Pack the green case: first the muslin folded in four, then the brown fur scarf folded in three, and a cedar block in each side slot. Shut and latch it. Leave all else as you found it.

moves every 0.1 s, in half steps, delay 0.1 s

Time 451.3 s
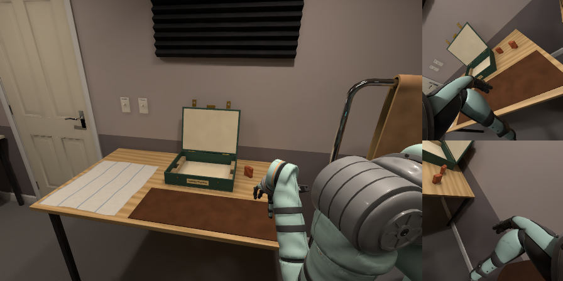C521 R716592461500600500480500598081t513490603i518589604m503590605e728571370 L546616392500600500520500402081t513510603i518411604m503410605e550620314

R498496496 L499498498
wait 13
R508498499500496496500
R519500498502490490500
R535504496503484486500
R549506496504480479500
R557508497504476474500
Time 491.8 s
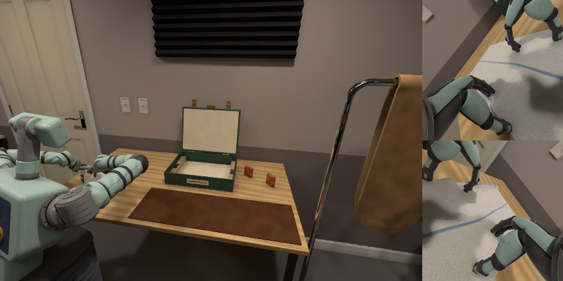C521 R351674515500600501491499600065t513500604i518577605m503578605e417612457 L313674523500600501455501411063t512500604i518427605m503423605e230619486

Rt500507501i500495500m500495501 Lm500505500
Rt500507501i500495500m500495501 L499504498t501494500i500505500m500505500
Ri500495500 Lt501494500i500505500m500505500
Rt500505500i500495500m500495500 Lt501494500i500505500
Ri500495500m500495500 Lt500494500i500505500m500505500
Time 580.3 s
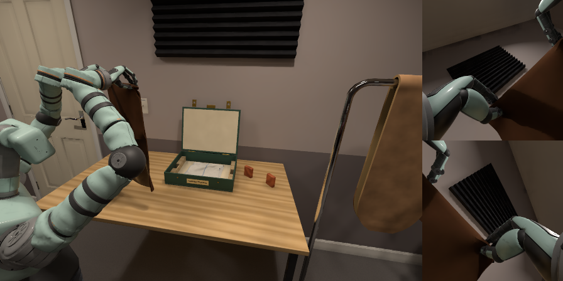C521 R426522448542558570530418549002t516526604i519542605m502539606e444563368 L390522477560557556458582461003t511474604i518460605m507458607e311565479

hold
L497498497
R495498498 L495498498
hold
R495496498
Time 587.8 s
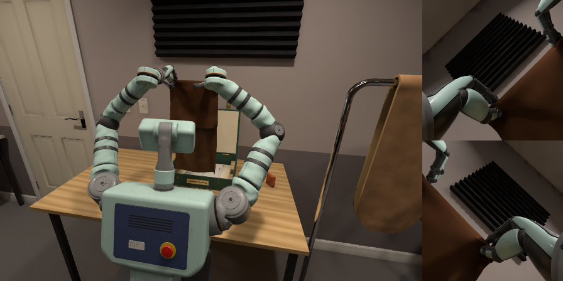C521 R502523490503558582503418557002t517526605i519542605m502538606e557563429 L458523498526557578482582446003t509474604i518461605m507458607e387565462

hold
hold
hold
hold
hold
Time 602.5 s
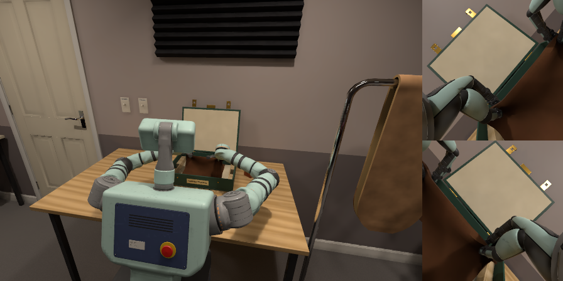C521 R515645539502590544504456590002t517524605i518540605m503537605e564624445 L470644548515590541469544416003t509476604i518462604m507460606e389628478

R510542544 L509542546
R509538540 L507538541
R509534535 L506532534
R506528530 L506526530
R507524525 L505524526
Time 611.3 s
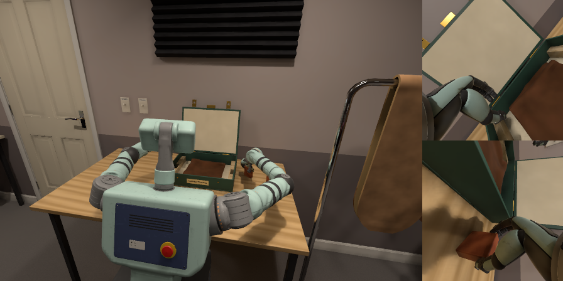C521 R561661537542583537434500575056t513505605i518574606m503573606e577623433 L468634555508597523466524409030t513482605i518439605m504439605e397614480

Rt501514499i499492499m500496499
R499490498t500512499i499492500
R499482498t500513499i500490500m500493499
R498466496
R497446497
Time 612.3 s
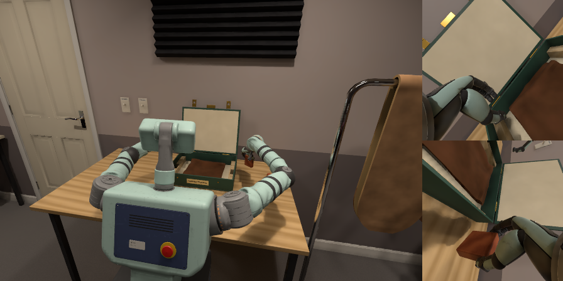C521 R561641537543583536436500577053t513507605i518573606m503573605e577614434 L468634555508597523466524409030t513482605i518439605m504439605e397614480

R466480497500528500500
R461494495499534498500
R460500493499536498500
R460500493502536499500
R459500496502534499500
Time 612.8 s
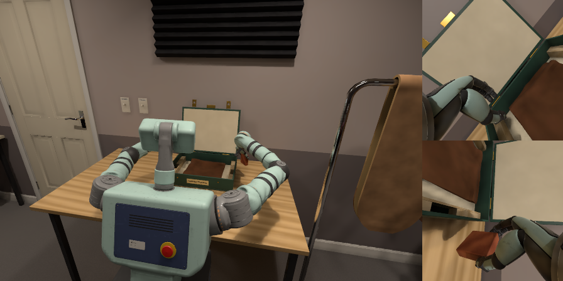C521 R552638535552583521461500592053t513507605i518573606m503573605e572610439 L468634555508597523466524409030t513482605i518439605m504439605e397614481

R459500496500534500500
R461500495500536500500
R461502495500536500500e450492535
R460500493500536500500
R462498493500534500500t499514499
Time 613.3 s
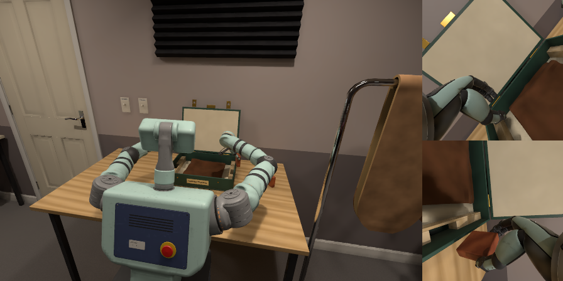C521 R541639534556583503494500600053t513507605i518573606m503573605e562608447 L468634555508597523466524409030t513482605i518439605m504439605e397614480

R465500494500532500500
R472500495500526500500
R481498495500518500500
R488498497500510500500
hold
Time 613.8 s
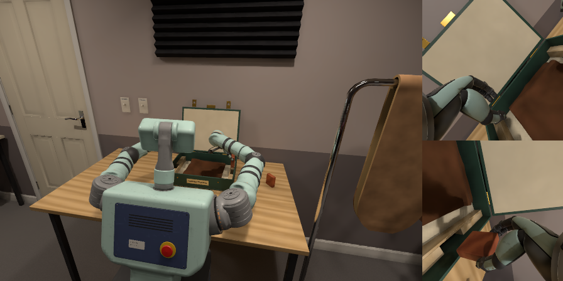C521 R534639533555583490518500598053t512507605i518572606m503573605e550607454 L468634555508597523466524409030t513482605i518439605m504439605e397614480

hold
hold
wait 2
R502498495
hold
hold
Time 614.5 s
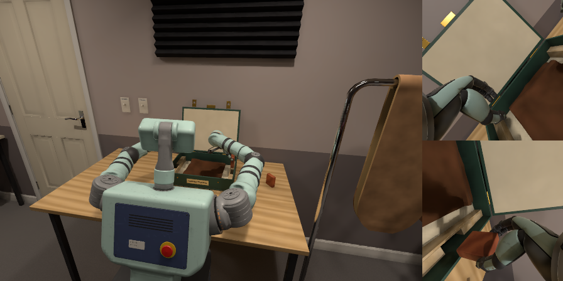C521 R534640533555583489519500598053t512507605i518572606m503573605e549607454 L468634555508597523466524409030t513482605i518439605m504439605e397614480

hold
R496506495503500497500
R495516493508500494500t501514499
R497522493512500493500
R499528492511502491500
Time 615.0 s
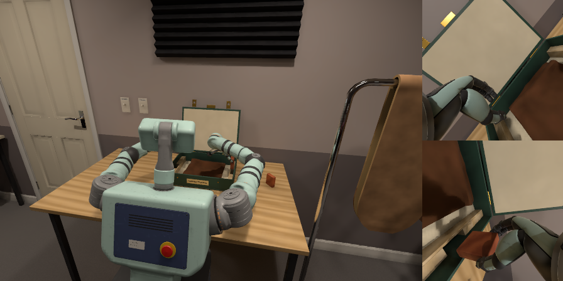C521 R533643533557582493519495598053t512507605i518572606m503573605e550609454 L468634555508597523466524409030t513482605i518439605m504439605e397614480

R500528491509502492500
R501524493508500492500
R501518493
R499514494
R499508492
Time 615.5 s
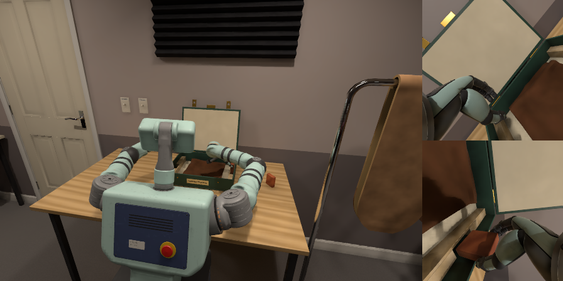C521 R534650531562578498519488597053t512507605i518572606m503573605e552613453 L468634555508597523466524409030t513482605i518439605m504439605e397614480

R498504490
R499504494494500501500
R501506497490500502500
R500508500488500503500
R500506500490500502500
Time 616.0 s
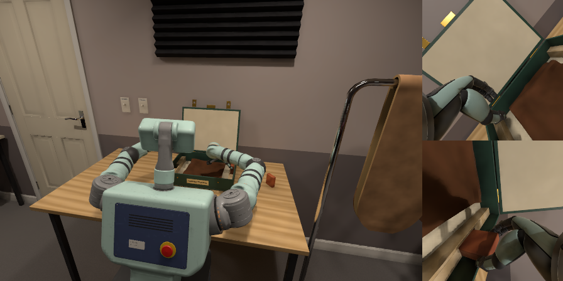C521 R534652531561579494519492598053t513507605i518573606m503573605e551614453 L468634555508597523466524409030t513482605i518439605m504439605e397614480

hold
hold
R500496496
hold
R500498496498502501500
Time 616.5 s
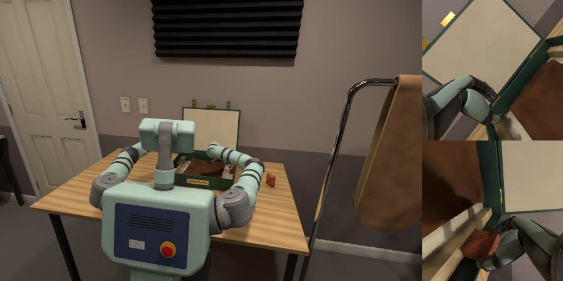C521 R534653531561579492519495598053t513508605i518573606m503573605e550615454 L468634555508597523466524409030t513482605i518439605m504439605e397614480

R501500497496502502500
R500502500497500503500
R500508500495500504500
R500516500495500504500
R500518500498500505500
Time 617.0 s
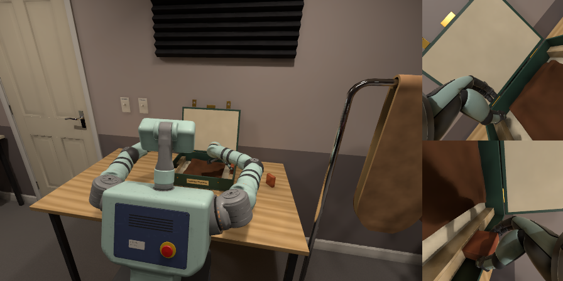C521 R534655532559580490519499598053t513507605i518573606m503573605e549615454 L468634555508597523466524409030t513482605i518439605m504439605e397614480

R502520499
R501512497
R500504496
hold
hold
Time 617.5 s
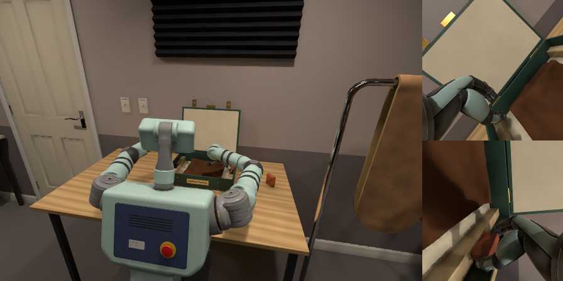C521 R534659532558581489519500598053t512507605i518573606m503573605e549617454 L468634555508597523466524409030t513482605i518439605m504439605e397614480

hold
Rt500507500i499495500m500497500
Rt501500500i500500501m500500501
Rt500499500i500501500m500501500
Rt500499500i500501500m500502500
Rt500498500i500502500m500502500
Rt500497500i500503500m500503500
Rt500493500i500506500m500507500
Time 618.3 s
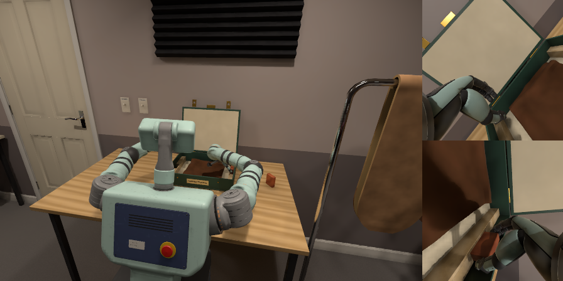C521 R534659532558581489519500598058t512505605i518576606m503575605e549617454 L468634555508597523466524409030t513482605i518439605m504439605e397614480

Rt501494500i500504500m500508500
Rm500507500
hold
R499488498i500500499
R497474497
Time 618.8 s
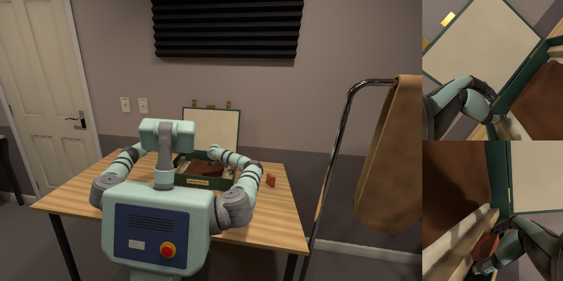C521 R534659532558581489519500598071t513498605i518580606m504584605e549617454 L468634555508597523466524409030t513482605i518439605m504439605e397614480

R492452497m500498500e492474506
R488426498m500497500
R483414496501500502500m500497500
R480414489502498504500m500498500
R484428474502494510500
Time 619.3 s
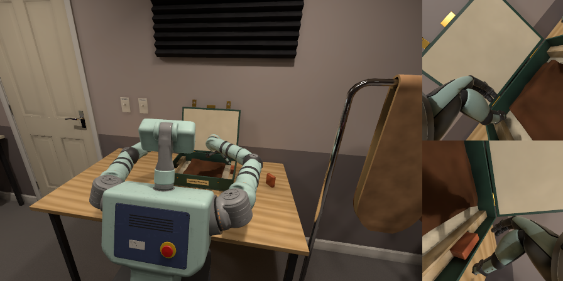C521 R531643532557582490519499598070t513498605i518580605m504582605e548610455 L468634555508597523466524409030t513482605i518439605m504439605e397614481

R490450452504492518500
R495470433506488524500
R498484420508486527500
R500490415506486530500
R499492413505486531500
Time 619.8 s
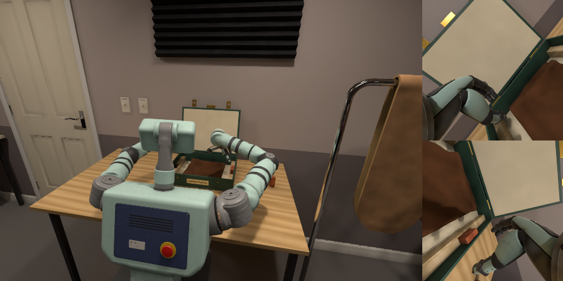C521 R528633517540591500508496600070t513498605i518580605m504581605e562604446 L468634555508597523466524409030t513482605i518439605m504439605e397614481

R497492414503486531500
R497492414501486532500
R498492416501486532500
R500492419500486530500
R499494433500490526500
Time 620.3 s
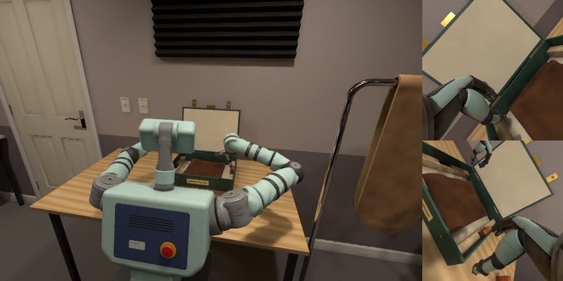C521 R527632494512599508495492600070t513498605i518580605m504581605e582605427 L468634555508597523466524409030t513482605i518439605m504439605e397614481

R498496451500492520500
R499498472498496512500
R500498489500498504500
hold
hold
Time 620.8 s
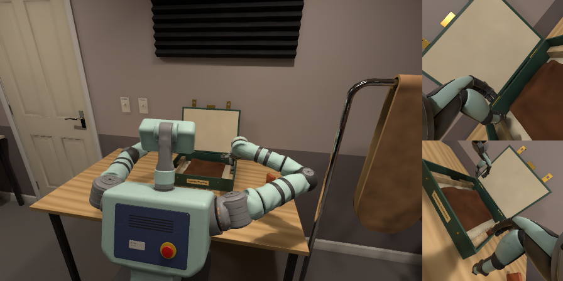C521 R527631485499600509491491599070t513498605i518580605m504581605e589604415 L468634555508597523466524409030t513482605i518439605m504439605e397614481

hold
B500499496
B499498485
B499497471
B498496456
B497494444
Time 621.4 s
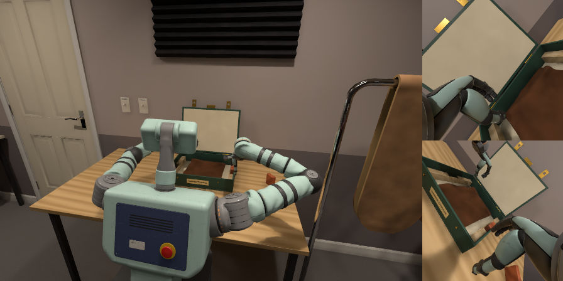C521 R533631482500600509496491600070t513498605i518580605m504581605e592604408 L477634554509597522462524411030t513482605i518439605m504439605e404614483

B497493436
B497493432
B496493432
B496493435
R495496498 B497494443
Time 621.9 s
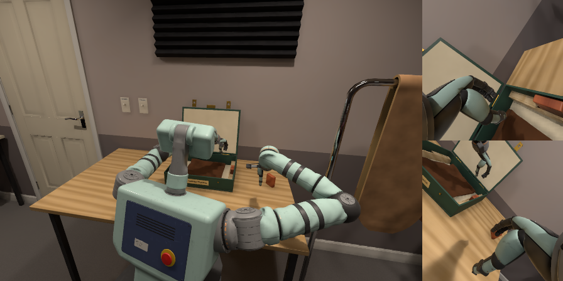C521 R562631457502600509520491598070t513498605i518580605m504581605e601604372 L526634541514597519442524422030t513482605i518439605m504439605e437614490

B498495454
B499496467
B499498483
B500500491
B501499484
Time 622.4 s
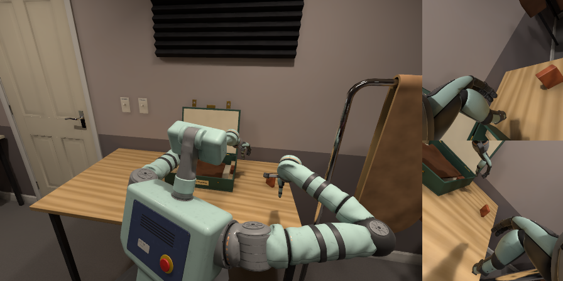C521 R577632438503600509534491593070t513498605i518580605m504581605e603604348 L554634526517597517430524432030t513482605i518439605m504439605e458614490

B502498470
B502497456
B503495445
B504494437
B504495432
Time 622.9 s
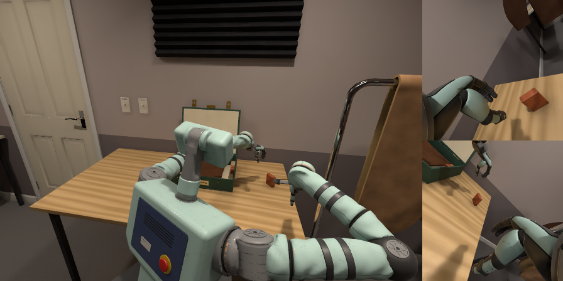C521 R588631422504600508547491588070t513498605i518580605m504581605e602604329 L577634513519597514422524442030t513482605i518439605m504439605e478614489

B503495432
B503495436
B503495444
B503496455
B502498468
